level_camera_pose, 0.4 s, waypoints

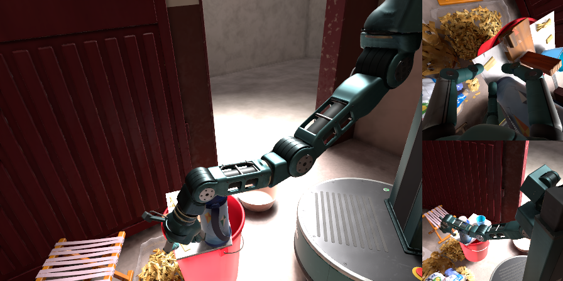R -138 583 519, -15 89 43, 66 -23 71, 39, tips 0 -28 152, 24 14 152, -24 14 152. Camera 979, -4 46 89, 100 9 0
R466646380485589543566477571039t500500500i500500500m500500500

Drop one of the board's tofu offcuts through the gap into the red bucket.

R464657385483587547565474571040i500501500
